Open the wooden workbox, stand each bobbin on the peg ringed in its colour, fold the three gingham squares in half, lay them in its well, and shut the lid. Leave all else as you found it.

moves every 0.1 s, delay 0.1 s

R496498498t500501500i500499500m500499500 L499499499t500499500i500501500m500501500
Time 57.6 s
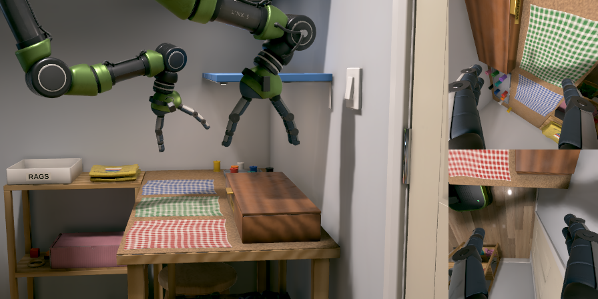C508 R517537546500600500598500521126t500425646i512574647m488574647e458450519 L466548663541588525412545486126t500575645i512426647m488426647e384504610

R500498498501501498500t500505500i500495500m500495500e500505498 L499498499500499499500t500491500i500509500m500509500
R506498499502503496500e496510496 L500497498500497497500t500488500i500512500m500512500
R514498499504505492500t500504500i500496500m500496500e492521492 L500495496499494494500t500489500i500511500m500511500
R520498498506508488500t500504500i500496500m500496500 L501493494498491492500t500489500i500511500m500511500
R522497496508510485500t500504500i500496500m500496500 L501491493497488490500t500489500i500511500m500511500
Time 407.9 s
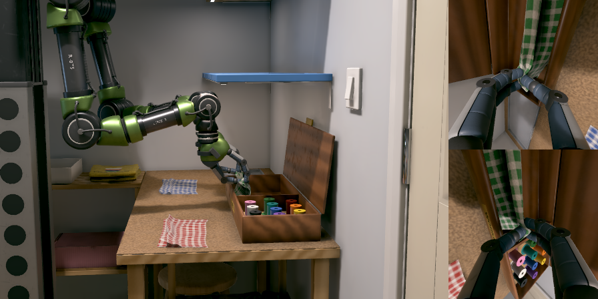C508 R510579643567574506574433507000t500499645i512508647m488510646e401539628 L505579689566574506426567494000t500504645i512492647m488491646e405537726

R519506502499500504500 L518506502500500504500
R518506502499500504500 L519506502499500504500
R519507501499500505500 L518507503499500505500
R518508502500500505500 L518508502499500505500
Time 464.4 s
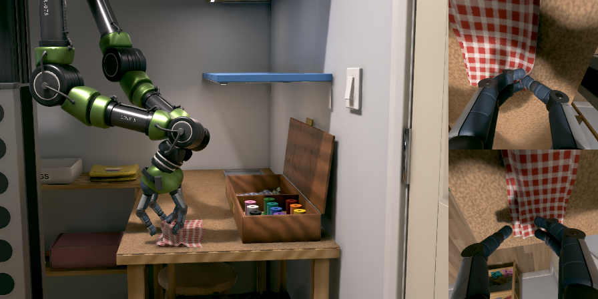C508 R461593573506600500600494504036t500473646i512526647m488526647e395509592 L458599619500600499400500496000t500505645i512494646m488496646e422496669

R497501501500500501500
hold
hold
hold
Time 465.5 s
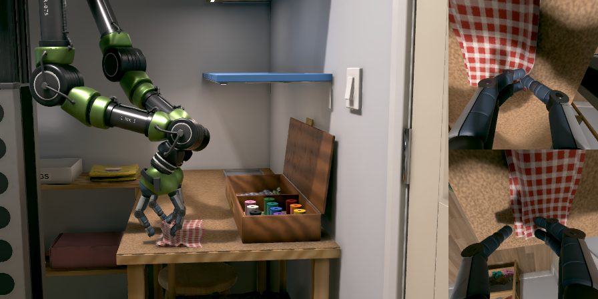C508 R460594573505600500600495504036t500473646i512526647m488526647e395509592 L458599619500600499400500496000t500505645i512494646m488496645e422496669

R495506500499500502500t500504499i500496499m500497499
R494508500t500502500i500498500m500498500
R495509500t500504499i500496499m500496499
R497508500500500501500t500500501i500501500m500500501
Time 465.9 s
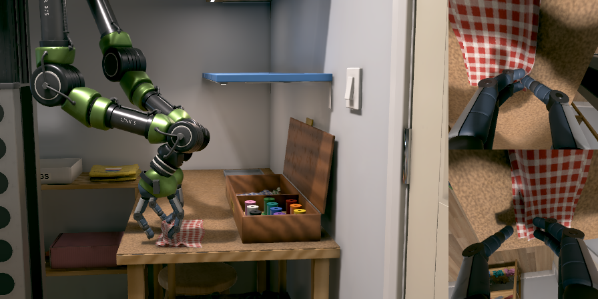C508 R458596573503600500600497504031t500475645i512523647m488524646e396509592 L458599619500600499400500496000t500505645i512494646m488496645e422496669

R498507500t500499500i500501500
Ri500501500
hold
hold
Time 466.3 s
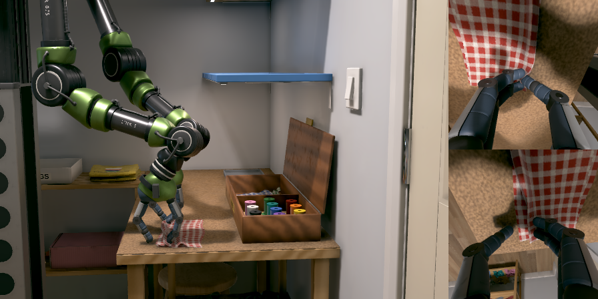C508 R458598573503600500600497504032t500475645i512524646m488524647e397509592 L458599619500600499400500496000t500505645i512494646m488496645e422496669

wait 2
R499500501
R499501501
R499502501
R500503500
R500503500
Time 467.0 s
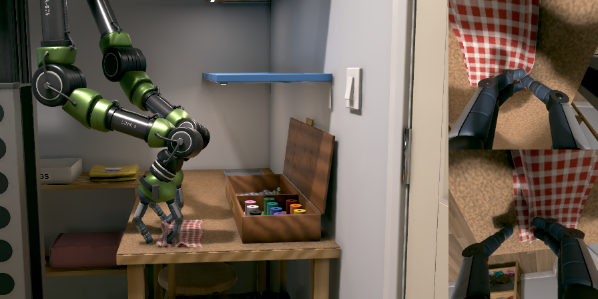C508 R458599573503600500600497504032t500475645i512524646m488524647e397509592 L458599619500600499400500496000t500505645i512494646m488496645e422496669

R500503500
hold
hold
Rm500500499
Rt500501501
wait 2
Rt500505500i500496500m500497500
R500501500m500497501
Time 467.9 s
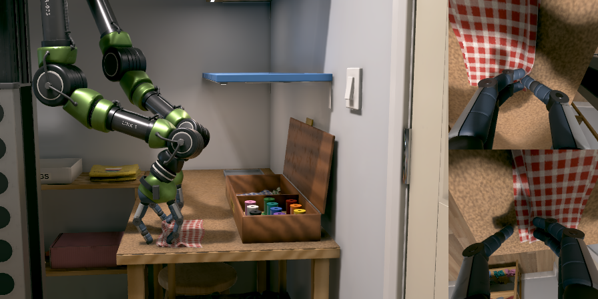C508 R458599573502600500600498504031t500475645i512524646m488524646e398509592 L458599619500600499400500496000t500505645i512494646m488496645e423496669

Rt500505500i500496500m500497501
Rt500505500i500496500m500496500
Rt500506500i500496500m500495500
Ri500496500m500495500
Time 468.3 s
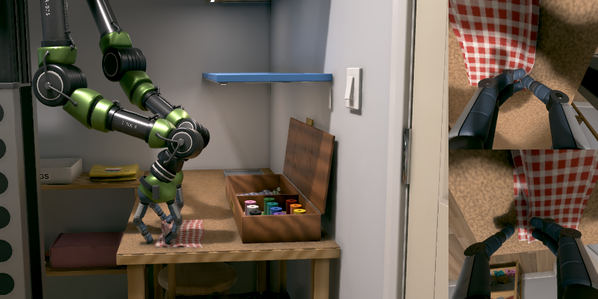C508 R458599573502600500600498504025t500477646i512519646m488520647e397509592 L458599619500600499400500496000t500505645i512494646m488496645e423496669

Rt500506499i500495500m500495500
Rt500507499i500495500m500495500
Rt500507499i500495500m500495500
R501501501i500495500m500495500
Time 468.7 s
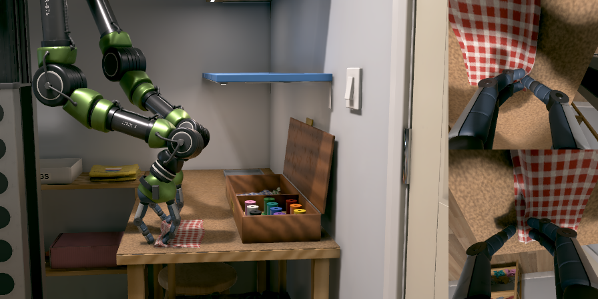C508 R458599573502600500600498504018t500479646i512514646m488515647e397509592 L458599619500600499400500496000t500505645i512494646m488496645e423496669

Rt500506500i500495500m500495500
Rt500505500i500495500m500495500
Rt500505500i500495500m500495500
Rt500506500i500495500m500495500
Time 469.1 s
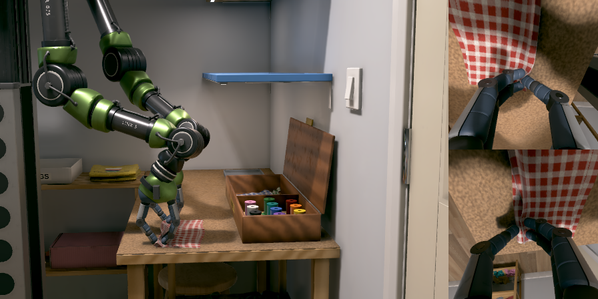C508 R458599573502600500600498504007t500485646i512509647m488510647e397509592 L458599619500600499400500496000t500505645i512494646m488496645e422496669

Rt500506500i500495500m500495500
R500502500t500506500i500494500m500495500
Rt500507499m500494499
Rt500508499m500494499
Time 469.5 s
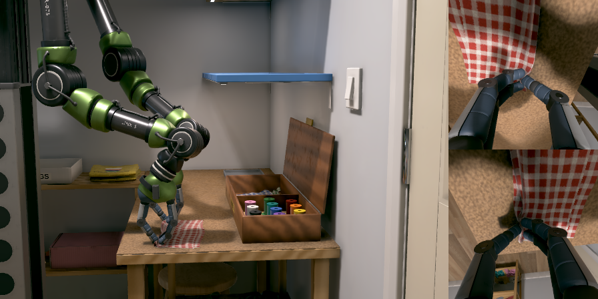C508 R458598573502600500600498504000t500489647i512504648m488506647e397509592 L458599619500600499400500496000t500505645i512494646m488496645e423496669

R500502500t500509496i500494497m500494497
Rt500519490i500485492m500486493
R501501500t500528484i500478488m500479489
Rt500530482i500477487m500478487
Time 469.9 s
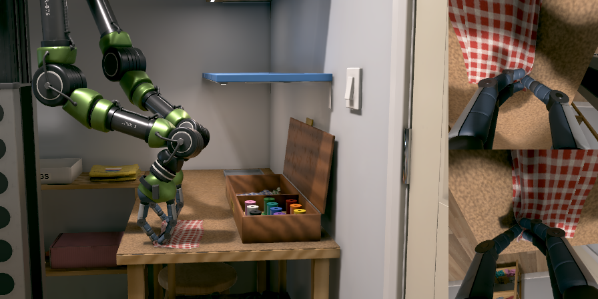C508 R458599573502600500600498504000t500490646i512503647m488503647e397509592 L458599619500600499400500496000t500505645i512494646m488496645e423496669

R500501500t500529483m500479488
R500501501
hold
hold
R501502500
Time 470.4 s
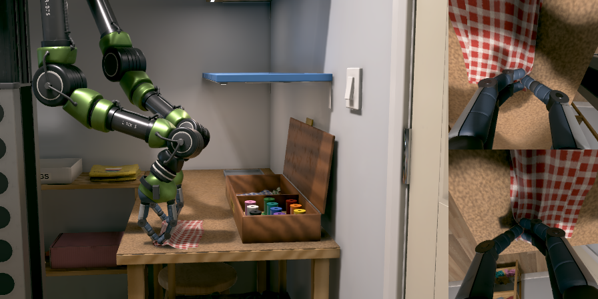C508 R458599573502600500600498504000t500491646i512503647m488503646e397509592 L458599619500600499400500496000t500505645i512494646m488496645e422496669

hold
hold
R501501501
hold
hold
R501502500
hold
R501501500
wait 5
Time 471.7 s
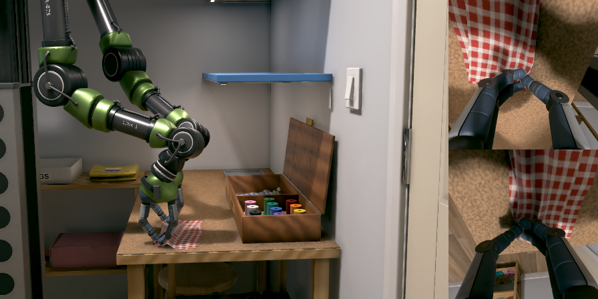C508 R459599573502600500600498504000t500491646i512503647m488503646e398509592 L458599619500600499400500496000t500505645i512494646m488496645e423496669

R500497501500500498500 L498498501501500498500
R501493501500500496500 L498493500501501496500
R501486502500500494500m500480489 L499487500501501493500
R502480502500500492500 L500480499501501491500
R502476503500500490500 L501477500501500489500
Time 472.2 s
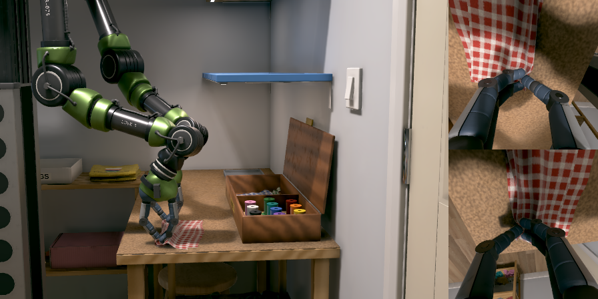C508 R459597573505600500600495504000t500491646i512503647m488502646e396509592 L458598619503600500400503497000t500505645i512494646m488496645e419498671

R504476503500500489500 L501476501501499487500
R506476503500499487500 L503476501501499486500
R509477502500499486500 L506477501500499486500
R511478502501499485500 L509477501500499485500
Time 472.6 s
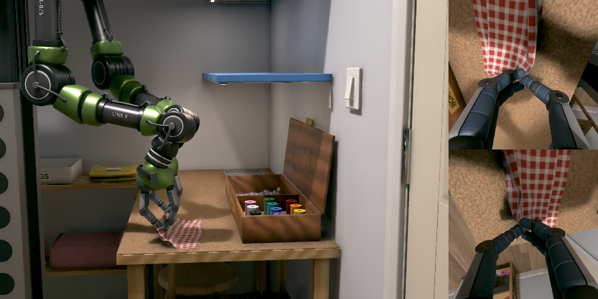C508 R461589574518598500598482504000t500491646i512503647m488502646e387508594 L459590619517599502402517496000t500505645i512494646m488496645e410503678

R513478502501499485500 L510478502500499485500
R515479502501498485500 L512479502501499485500
R515479502500498485500 L513480503501498485500
R516480502500498485500 L514481502501498485500
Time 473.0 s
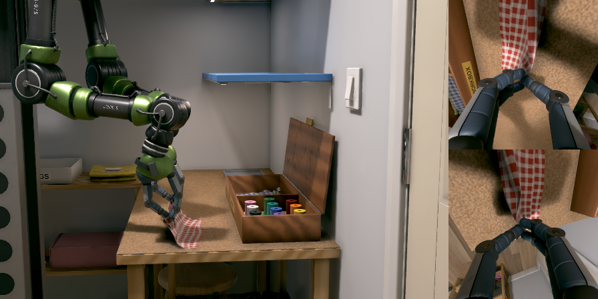C508 R466583574533594502594467505000t500491646i512503647m488502646e382507596 L463583619532595502405532496000t500505645i512495646m488496645e405505682

R516482502500499485500 L515482503501498485500
R517483503501499485500 L515482503501499485500
R517484504501499486500 L515484504501499486500
R517485505501499486500 L516485504501499486500
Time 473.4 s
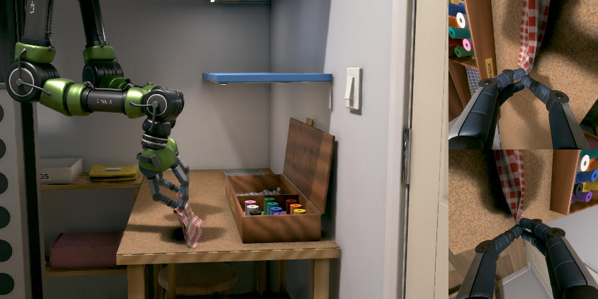C508 R472577575547588503588453506000t500491646i512503647m488502646e378506597 L468577620546588504412547494000t500505645i512495646m488496645e402506684

R518486506501499487500 L517486505501499486500
R519487507501499487500 L518487506500500486500
R519488508501499487500 L518488508501500487500
R517489508501499488500 L516490507500500489500
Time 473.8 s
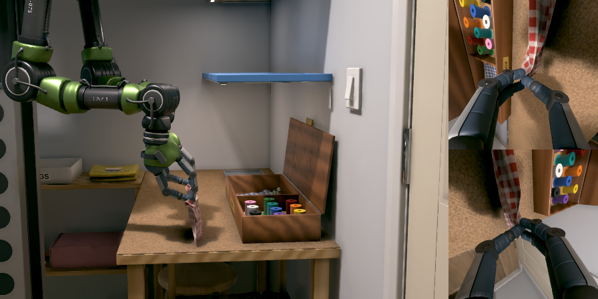C508 R478573577559581504580441506000t500491646i512503647m488502646e376506597 L474573621559581505419559494000t500505645i512495646m488496645e401506686

R514492506500499490500 L513492506501499491500
R509495504 L508494504
R504497502 L504497502500499496500
L501498501500500498500
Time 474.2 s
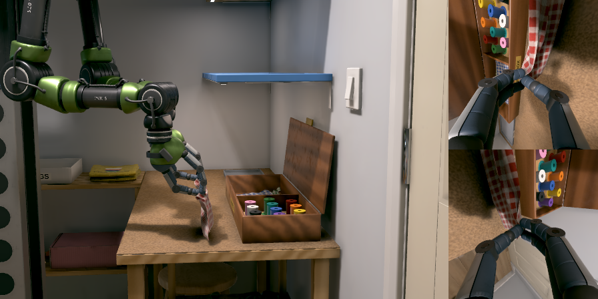C508 R482570578566575505574433507000t500491646i512503647m488502646e375506597 L478570623566575506425566494000t500505645i512495646m488496645e400507687

hold
R499499501
hold
hold
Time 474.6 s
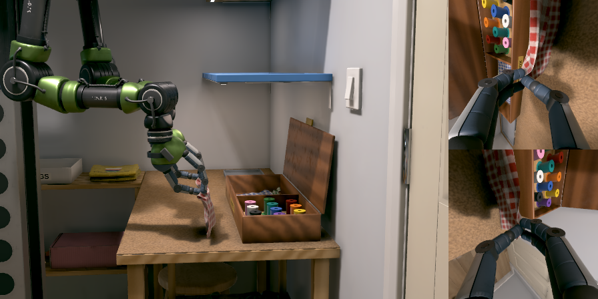C508 R483570578567574505574433507000t500491646i512503647m488502646e375506597 L478570623567574506426567494000t500505645i512495646m488496645e400507687

L499500501
hold
hold
hold
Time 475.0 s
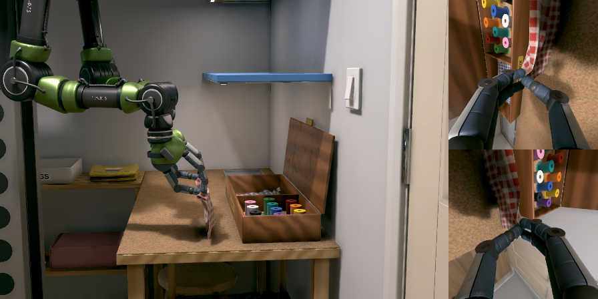C508 R483570578567574505574433507000t500491646i512503647m488502646e375506597 L478570623567574506426567494000t500505645i512495646m488496645e400507687

R499499506 L499499506
R500499512501500499500 L500499512500500499500
R501498521 L501498521
R501498528501500498500 L501498528500500498500
R501497532 L502498532
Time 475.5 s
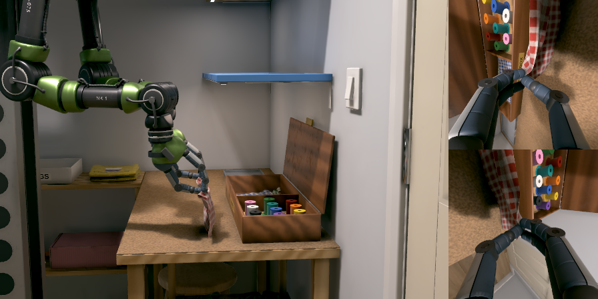C508 R483570583567574506573432506000t500491646i512503647m488502646e374505596 L479570628567574506426567494000t500505645i512495646m488496645e398507690

R501498534500500498500 L502499535500500498500
R502498535 L502498535500500498500
R502498535501499498500 L502498535500499497500
R501498535501499498500 L502498535
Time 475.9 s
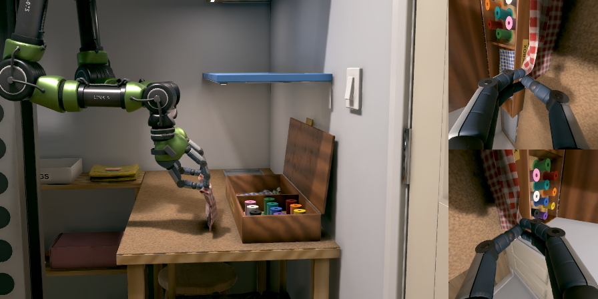C508 R484570592568573505572431506000t500491646i512503647m488502646e373505593 L480570637568573506427568494000t500505645i512495646m488496645e394508695

R501498535501499498500 L501499535
R500499535501500498500 L501499535500500498500
R500499535501500498500 L500499535500500498500
R500499535 L501499535501500497500
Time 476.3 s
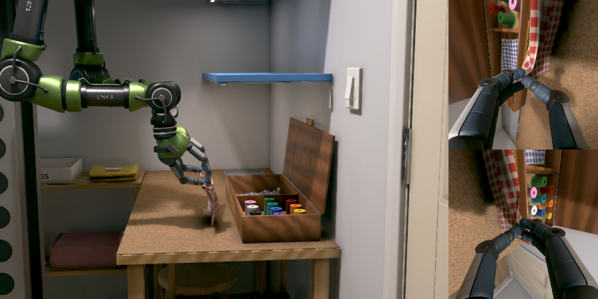C508 R484569603570571506571430506000t500491646i512503647m488502646e373505588 L480569648570572506429570494000t500505645i512495646m488496645e389509700

R500499535500500498500 L500499535
R500499535 L500500535
R500500535500500498500 L500500535500500498500
R500500535 L500500535
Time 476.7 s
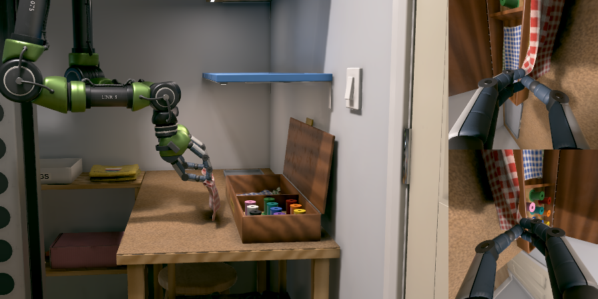C508 R485569615571570506570429506000t500491646i512503647m488502646e377506584 L481569660571570506430571494000t500505645i512495646m488496645e382508705

R500500536501499498500 L500500535500500498500
R500499536 L499500535
R500500535 L499500535500499498500
R499500535500500499500 L499500535
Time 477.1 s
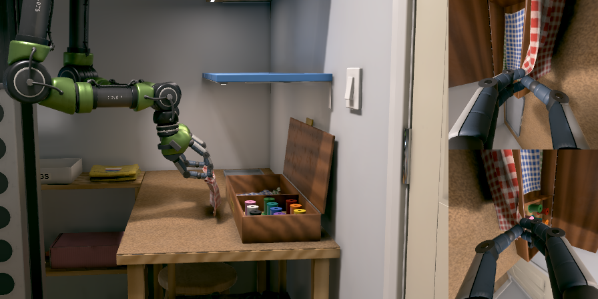C508 R485569625572569506569427506000t500491646i512503647m488502646e380506583 L481569669572569506431572494000t500505645i512495646m488496645e378508707

R499500535500500498500 L499500535500499498500
R499500535 L499500535501500498500
R499500534 L499500534501500498500
R499500530501500499500 L499500530
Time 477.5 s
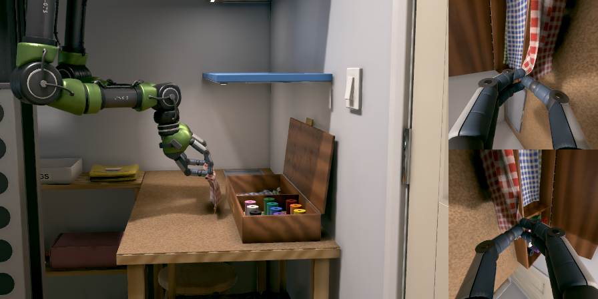C508 R485569637574567506567426506000t500491646i512503647m488502646e387508583 L481570681573568506433574494000t500505645i512495646m488496645e371507707

R498500523 L498500524
R499500515 L499500515
hold
hold
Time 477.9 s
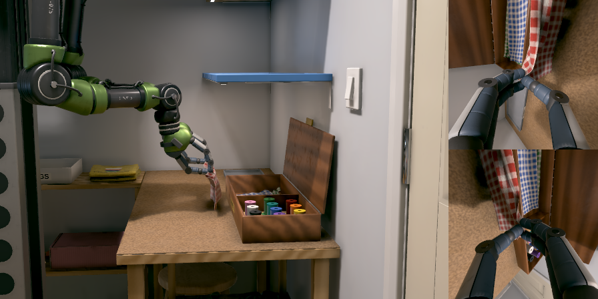C508 R485569643574567506567426505000t500491646i512503647m488502646e390508585 L481570687574567506433574494000t500505645i512495646m488496645e369507707

hold
R499499500
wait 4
R499500499
hold
hold
R499499499 L499499499
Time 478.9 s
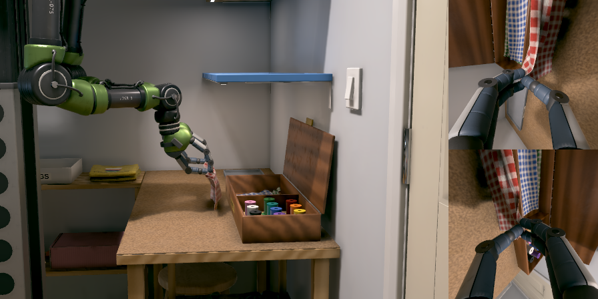C508 R485570643574567507567426505000t500491646i512503647m488502646e390508585 L481570688574567507433574494000t500505645i512495646m488496645e369507707

Re499503499 Le499503500
Re499507499 Le499507500
Re499512499 Le498511500
R500498500e499516499 Le498515501
Re499519499 L500498500e497519501
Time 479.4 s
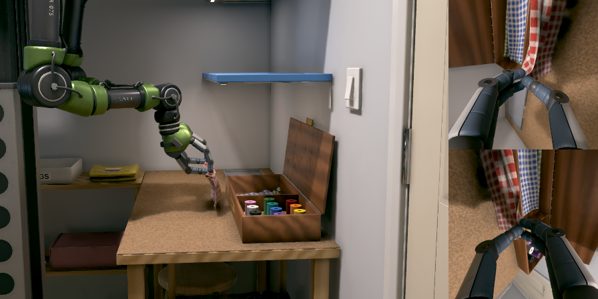C508 R485570643574567507567426505000t500491646i512503647m488502646e390510585 L481570688574567507433574494000t500505645i512495646m488496645e369508707

Re499523499 Le498522500
R499499500e499525499 Le498525500
Re499527499 Le498527500
Re500528500 Le499528500
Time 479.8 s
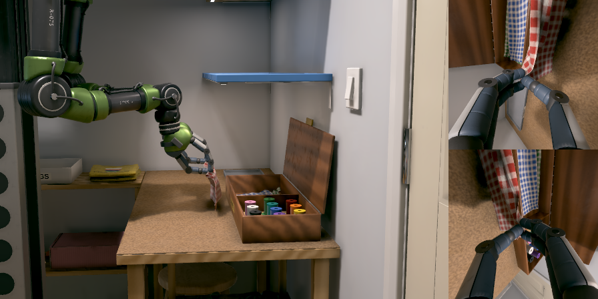C508 R485569643574567507567426505000t500491646i512503647m488502646e390516585 L481570688574567507433574494000t500505645i512495646m488496645e368514707

Re501529500 L499499500500500499500e499529500
Re501530501 Le500529500
Re502530501 Le501530500
Re502529502 Le503529499
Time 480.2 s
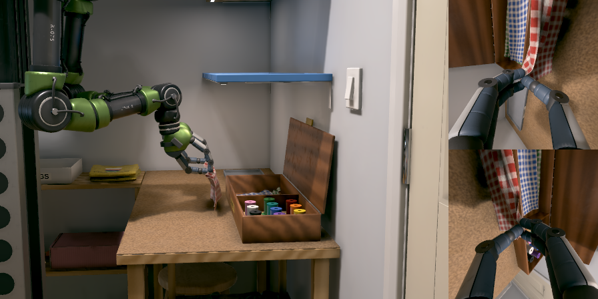C508 R485569643574567507567426505000t500491646i512503647m488502646e390525585 L481570688574567507433574494000t500505645i512495646m488496645e368523707

Re503526502 Le503526499
R499500500e503523502 L500500499e504523499
Re502519502 Le503519499
hold
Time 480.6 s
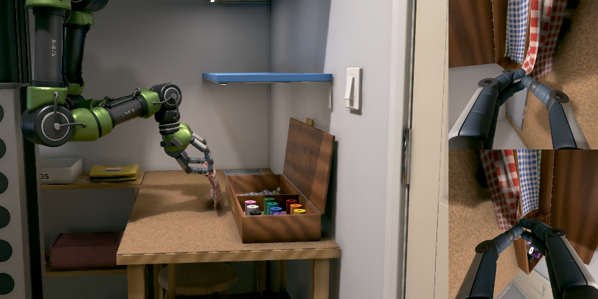C508 R485569643574567507567426505000t500491646i512503647m488502646e390533585 L481570688574567507434574494000t500505645i512495646m488496645e369531707

Re501510501 L499500500e502510499
hold
hold
hold
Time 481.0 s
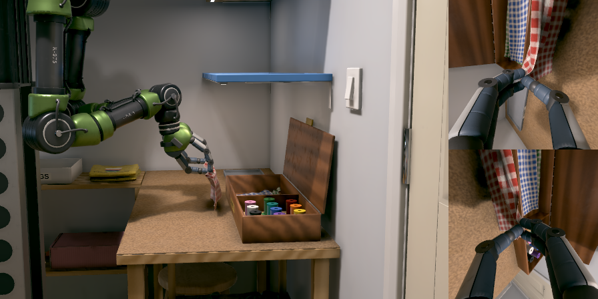C508 R485569643574567507567426505000t500491646i512503647m488502646e391537586 L481570688574567507433574494000t500505645i512495646m488496645e369535707

hold
R503501500 L502500500
R507502500 L506501501
R513503501 L512502502
R517503501 L517503502
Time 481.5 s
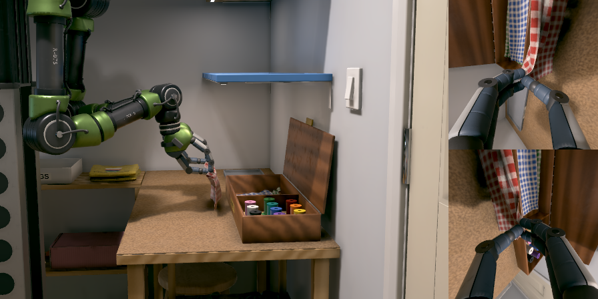C508 R485570643574567507567426505000t500491646i512503647m488502646e391537586 L481570688574567507434574494000t500505645i512495646m488496645e370536706

R520504502499500499500 L521504502
R521505502 L522504502
R521506502 L522505503
R521506501 L521505503
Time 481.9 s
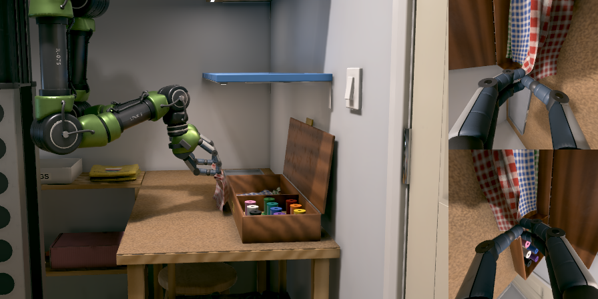C508 R491571644574567506567426506000t500491646i512503647m488502646e395537589 L487571688574567507433574494000t500505645i512495646m488496645e375537705

R521506501500499501500 L520506502500500501500
R521506501500499502500 L520506502500500503500
R521507502500500503500 L521507502500500504500
R521508502500500504500 L521508502499500505500
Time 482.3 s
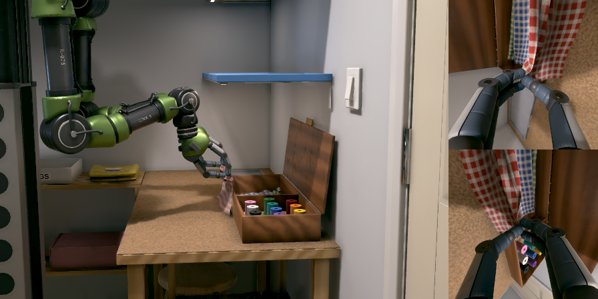C508 R498573644574567506567426506000t500491646i512503647m488502646e399537593 L494573689574567507433574494000t500505645i512495646m488496645e381537703

R520509502500500505500 L520510501499500505500
R520510502500500506500 L520510501499500505500
R520510501499500506500 L520509501500500505500
R520509501499500505500 L520509502500500505500
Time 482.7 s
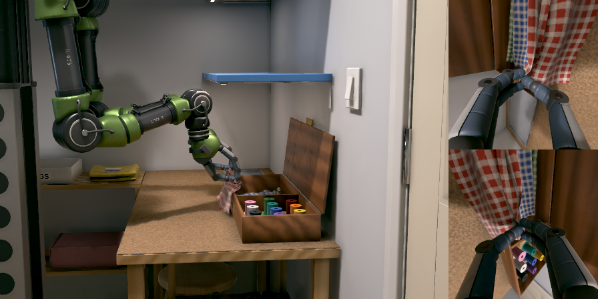C508 R505576645570571506571430506000t500491646i512503647m488502646e406537597 L501576690570571506429570494000t500505645i512495646m488496645e390537701

R520508501499500505500 L520509502500500505500
R520508501500500505500 L520508502500500505500
R521508502500500505500 L520508501500500505500
R521508502500500505500 L520508501499500505500
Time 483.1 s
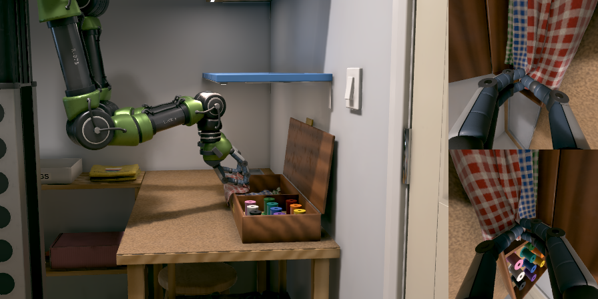C508 R512579645565575506575434507000t500491646i512503647m488502646e415535601 L508580691565576506425566494000t500505645i512495646m488496645e401537700

R521509501500500505500 L520509501499500505500
R520509501500500505500 L521509502499500505500
R520509502499500506500 L520509502500500506500
R520510501499500507500 L519510502500500507500
